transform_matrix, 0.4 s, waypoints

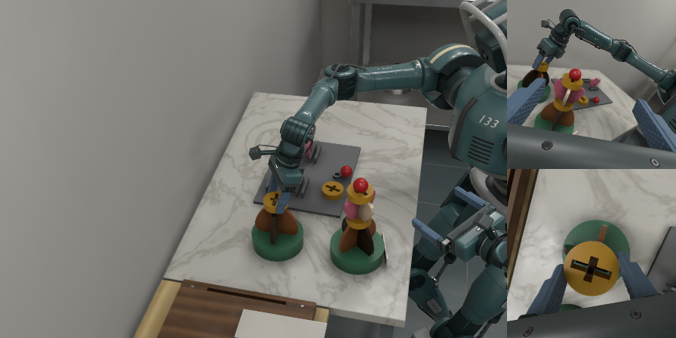R 621 -59 155, 29 1 -96, -2 -100 -1, 61. L 360 256 318, 27 -96 -7, -94 -28 18, 110. Base. Camera 931 1029 1206, -18 -75 -64, -96 29 -7
right matrix: 0.956 -0.018 0.292 0.621 -0.021 -1.000 0.007 -0.059 0.292 -0.013 -0.956 0.155; gripper: 0.061
left matrix: 0.194 -0.944 0.267 0.360 -0.017 -0.276 -0.961 0.256 0.981 0.182 -0.069 0.318; gripper: 0.110
base: 0.000 0.000 0.000

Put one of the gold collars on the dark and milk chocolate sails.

right matrix: 0.956 -0.018 0.293 0.620 -0.021 -1.000 0.007 -0.059 0.293 -0.013 -0.956 0.144
left matrix: 0.194 -0.944 0.267 0.360 -0.017 -0.276 -0.961 0.256 0.981 0.182 -0.070 0.318
